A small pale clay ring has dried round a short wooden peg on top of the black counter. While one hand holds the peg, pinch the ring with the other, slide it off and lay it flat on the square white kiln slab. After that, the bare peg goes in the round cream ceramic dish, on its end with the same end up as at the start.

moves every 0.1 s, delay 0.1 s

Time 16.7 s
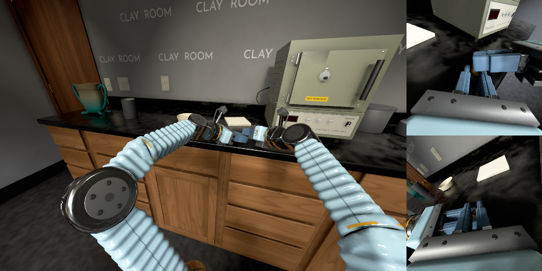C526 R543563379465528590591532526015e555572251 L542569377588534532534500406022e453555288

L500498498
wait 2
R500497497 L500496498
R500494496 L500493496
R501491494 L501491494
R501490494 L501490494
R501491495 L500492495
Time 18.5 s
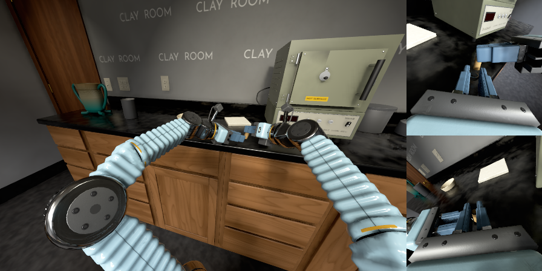C526 R544559376465527590591532526015e555570248 L537566373588534532534500406022e450556283

R498499494503502490500 L500490535501495499500
R494502503505502486500 L505494549501494498500
R491502509505503484500 L507495554501493497500
R491503510505503485500 L508496556501493497500
R493501507504502488500 L508496557502492498500
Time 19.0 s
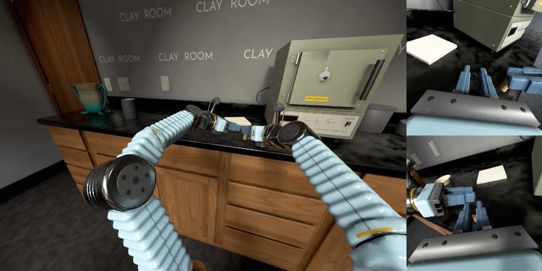C526 R541560376475528593597509524015e552566245 L537562395586531541543500410022e459553294

R497500503502501493500 L508495558502492498500
R498499500 L508495557502492497500
L508495554502492497500
L507495550502493498500
L505496542502494498500
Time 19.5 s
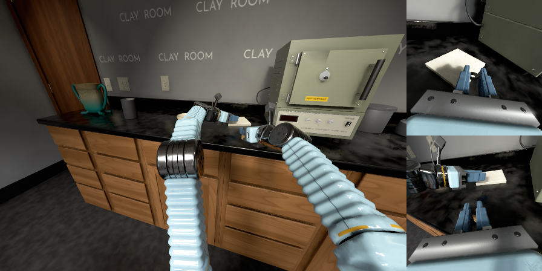C526 R540560378478527594597500522015e548566246 L541561426581528552554500416022e485552313

L503498531502495498500
L501497517
hold
L500497500
hold
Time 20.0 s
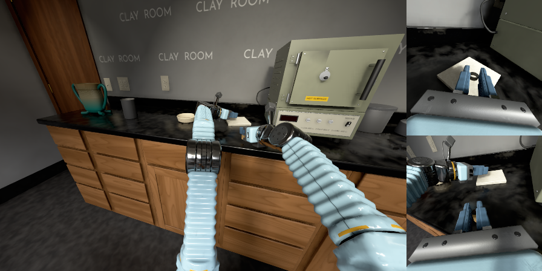C526 R540560378478527594597500522015e548566246 L543561437578525556558501419022e498559325

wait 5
L499498498
hold
hold
hold
L503501501500498500500
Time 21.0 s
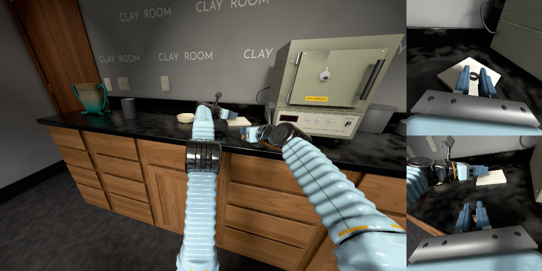C526 R540560378478527594597500522015e548566246 L542561437578525557559501419022e497558324

L506504503500496500500
L510507505500494500500
L511508507500493500500
L509508505500494500500
L505506502
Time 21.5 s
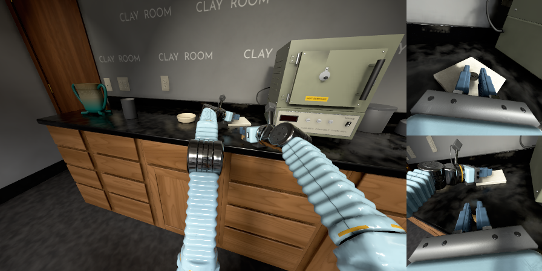C526 R540560378478527594597500522015e548566246 L547565440573525563566500424022e499558323

L501502500
L500500499500500500512
hold
hold
hold
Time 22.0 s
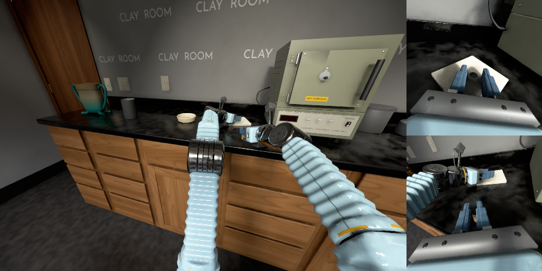C526 R540560378478527594597500522015e548566246 L548566441572525564567500425034e500558323

L499497499
R500502499 L498494497
R500505499 L496490495
R499506498501500500500 L493487493
R499505498501500500517 L492486492
R500503498 L492486491
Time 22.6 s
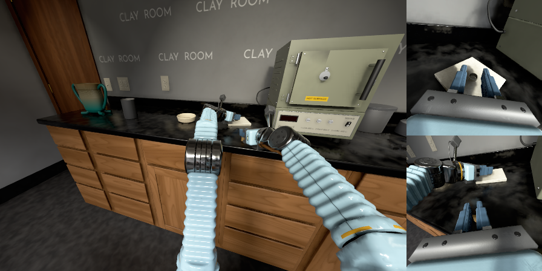C526 R540563378478527594597500522015e549565245 L546564440572525565567500425034e498557322

R500500499 L492488489
L491490478499502501500
L491492465498504503500
L491495453497506505500
R500498497 L492499444495507507500
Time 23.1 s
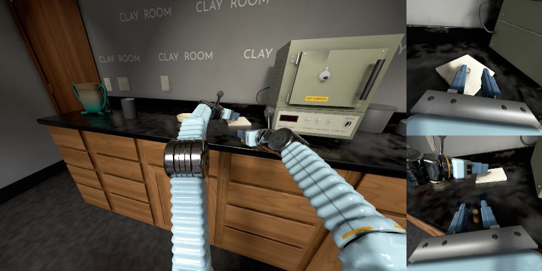C526 R540564378478526594597500522032e549565244 L541559428574529561564501423034e489553314

R501495493 L491499441495508507500
R503491487 L491497440495508507500
R508484478 L491497439495508508500
R513479471 L491498439495508508500
R519475466 L491498441495508507500e474506476
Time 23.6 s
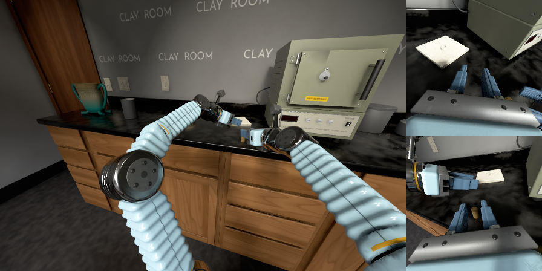C526 R542559372478526594597500522032e551561239 L537558397577542548553502415034e462553299

R523475466 L492499445495508507500
R517482475 L494499455496507506500
R508491488 L495499467497505504500
R502496496 L497499481497503502500
L499499492
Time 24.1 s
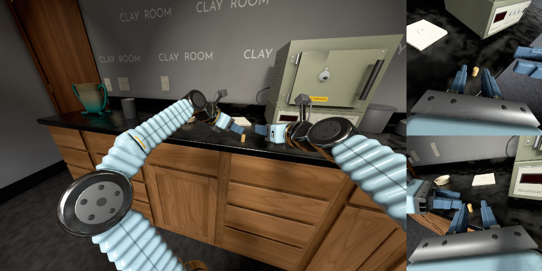C526 R550551360478526594597500522032e556554228 L534558374577552537543501410034e451556288

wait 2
L500498498
hold
L500499499
L504503501
L510508503
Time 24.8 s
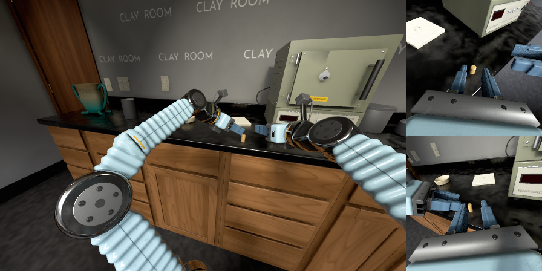C526 R550551360478526594597500522032e556554227 L534559374577553536543500410034e451556288

L515512506
L518513507
L516511506
L511507504
L505503502
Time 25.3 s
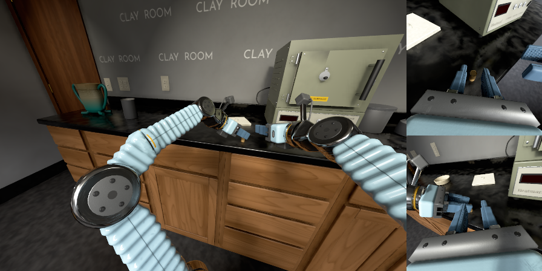C526 R550551360478526594597500522032e555554227 L541565377577553536543500410034e455555291

hold
hold
L500498498500500500466
hold
hold
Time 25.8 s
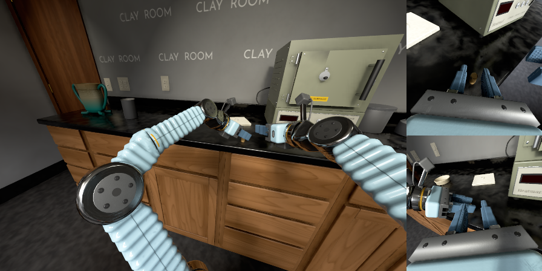C526 R550551360478526594597500522032e556554227 L543566378577553536543500410029e455554292

hold
L499497499
L499494499
L498490501
L490486508501496500500
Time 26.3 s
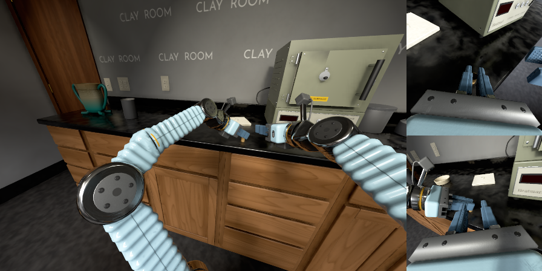C526 R550551360478526594597500522032e556554227 L543566378577553536543500410015e456554292

L480485516501492500500
L468487526500487500500
L460491534500484500500e503498500
L455493538500482500500e504498501
L454494539501481500500e508497502
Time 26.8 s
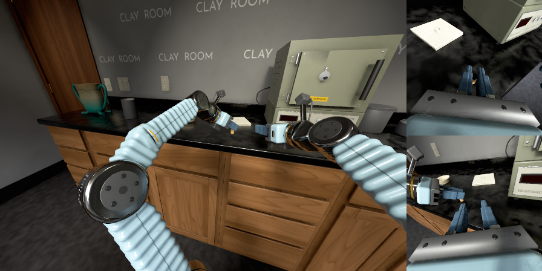C526 R550551360478526594597500522032e555554227 L530560389570553549557500418015e457553291

L454495539501481500500e511496504
L453494539500481500500e513496508
L453494539500480501500e515496512
L452494539501480501500
L453494538501481500500
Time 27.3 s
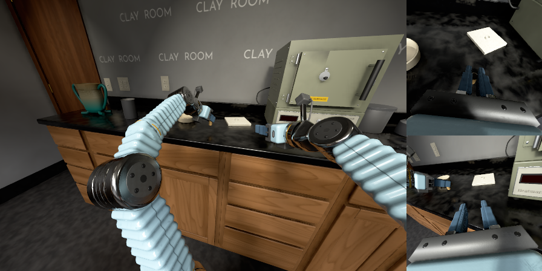C526 R550551360478526594597500522032e556554227 L505558410549554569582500442015e463552295

L453494538501481500500
L454494537501481500500
L456494534500482500500
L462494529500485500500
L468495524501487501500
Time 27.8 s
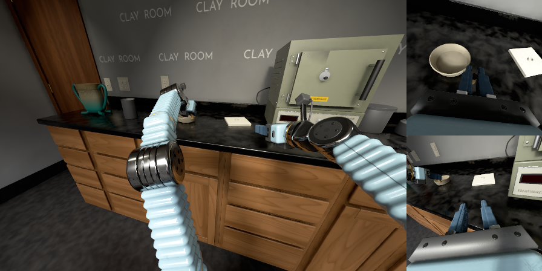C526 R550551360478526594597500522032e556554227 L481556430524554581596499472015e475551307

L476496518501490501500
L485497511501494500500
L493497505501497500500
hold
hold
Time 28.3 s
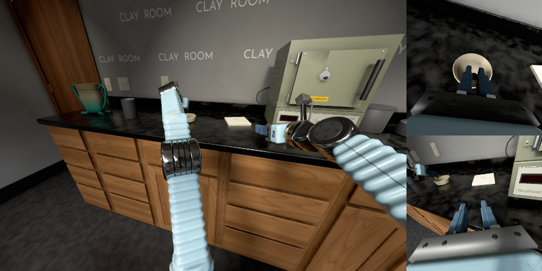C526 R550551360478526594597500522032e556554227 L470555438511553584599500487015e484555318

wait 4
L500499498
hold
hold
hold
L501498506500502500500
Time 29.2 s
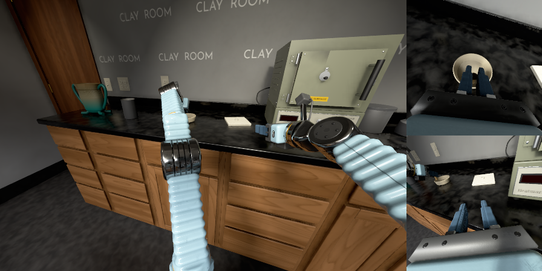C526 R550551360478526594597500522032e556554227 L470555438511553584599500487015e483555318

L502500514500505500500
L503507520500506500500
L503512519501506500500
L502516515
L501517509
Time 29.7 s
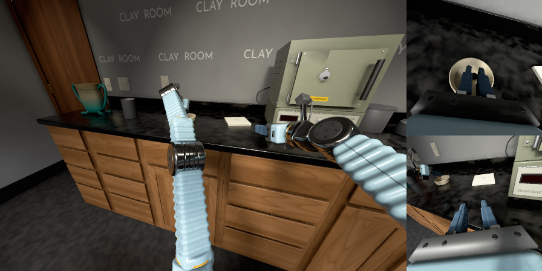C526 R550551360478526594597500522032e556554227 L471558446517553583598501480015e485562329

L501513504500500499500
L501507501
L500503499
L500500499500500500517
hold
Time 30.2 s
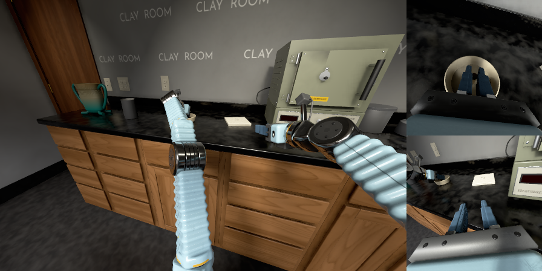C526 R550551360478526594597500522032e556554227 L472565449518553583598500479015e485563330

hold
hold
L499497497
L498494494
L498490490
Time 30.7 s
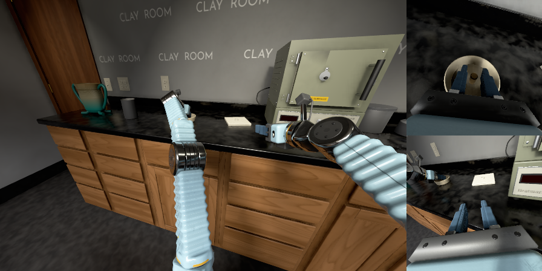C526 R550551360478526594597500522032e556554227 L472565449518553583598500479032e485563330

L497485483
L495482476
L493477467
L491475462
L490475459
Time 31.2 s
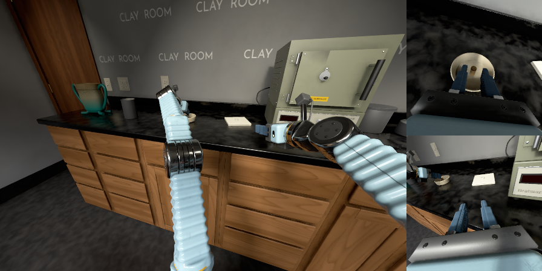C526 R550551360478526594597500522032e556554227 L470558439518553583598500479032e483556320

L491478461
L494484472
L497490484
L500496493
hold
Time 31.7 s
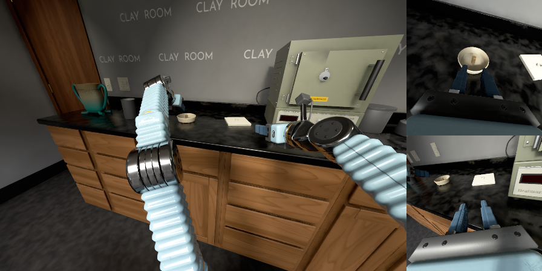C526 R550551360478526594597500522032e556554227 L466549424518553583598500479032e473551304

hold
L499498499
hold
hold
hold
